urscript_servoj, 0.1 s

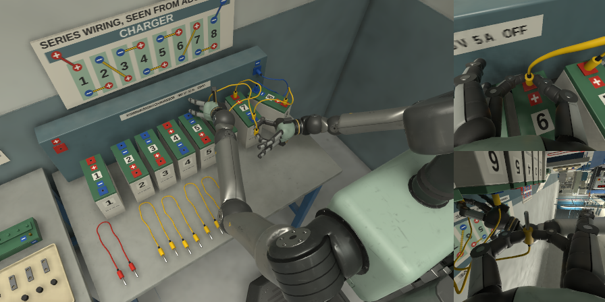R joints 46 45 -86 83 12 37 -34, 583 -43 961, 33 94 0, -94 33 -1, 9, tips 0 -15 128, 23 87 141, 0 11 130, -23 77 145. L joints 37 1 -32 61 0 -37 105, 818 20 931, 83 -20 -52, -31 -94 -12, 9, tips 0 14 144, 23 -77 145, 0 -13 146, -23 -78 145. Torso joints 812. Base. Camera 7 451 1918, 48 -31 -82, -51 -86 2
servoj([0.7944, 0.7813, -1.4996, 1.4506, 0.2131, 0.6409, -0.5932]) # right
rq_move(237) # right
set_thumb([0.000, -0.015, 0.128]) # right
set_index([0.023, 0.087, 0.141]) # right
set_middle([0.000, 0.011, 0.130]) # right
set_ring([-0.023, 0.077, 0.145]) # right
servoj([0.6413, 0.0146, -0.5591, 1.0672, 0.0022, -0.6427, 1.8271]) # left
rq_move(237) # left
set_thumb([0.000, 0.014, 0.144]) # left
set_index([0.023, -0.077, 0.145]) # left
set_middle([0.000, -0.013, 0.146]) # left
set_ring([-0.023, -0.078, 0.145]) # left
set_torso([0.812])
set_base([0.000, 0.000, 0.0000])

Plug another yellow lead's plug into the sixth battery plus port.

servoj([0.7958, 0.7794, -1.4988, 1.4472, 0.2116, 0.6424, -0.5912]) # right
rq_move(255) # right
set_thumb([0.000, -0.007, 0.124]) # right
set_index([0.023, 0.089, 0.140]) # right
set_middle([0.000, -0.003, 0.121]) # right
servoj([0.6430, 0.0117, -0.5617, 1.0426, 0.0024, -0.6358, 1.8253]) # left
rq_move(255) # left
set_thumb([0.000, -0.005, 0.134]) # left
set_middle([0.000, 0.018, 0.129]) # left
set_base([0.000, 0.000, 0.0003])
